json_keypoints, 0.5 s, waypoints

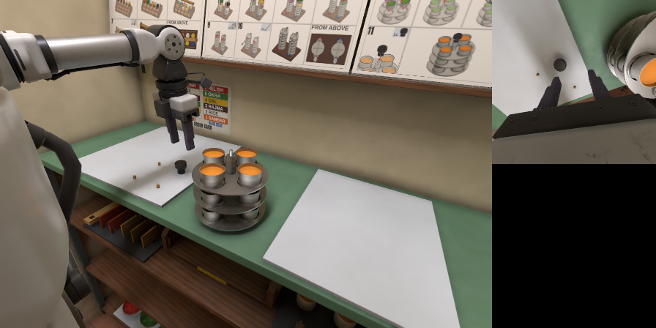R 687 285 122, 9 -3 -100, -19 -98 1, 52. Camera 274 -114 364, 78 40 -48, 48 -88 5
{"arm": {"points": [676.9, 288.2, 241.1, 693.9, 320.1, 121.2, 680.5, 249.6, 122.0]}}

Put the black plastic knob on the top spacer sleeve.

{"arm": {"points": [704.2, 316.0, 199.0, 711.1, 351.2, 79.1, 698.3, 280.7, 79.0]}}
